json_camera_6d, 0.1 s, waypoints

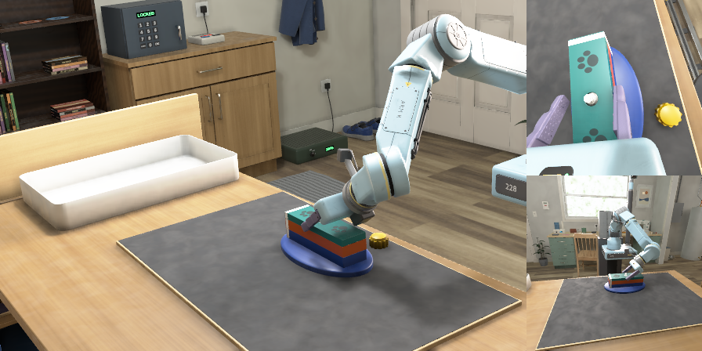R 144 78 1432, -36 41 84, 84 -24 48, 66. Camera 1437, -8 -94 -33
{"arm": {"position": [0.144, 0.078, 1.432], "rotation": [-0.400, -0.878, 0.262, 0.842, -0.240, 0.483], "gripper": 0.066}}

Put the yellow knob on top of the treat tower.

{"arm": {"position": [0.143, 0.065, 1.428], "rotation": [-0.440, -0.861, 0.256, 0.810, -0.258, 0.526], "gripper": 0.065}}
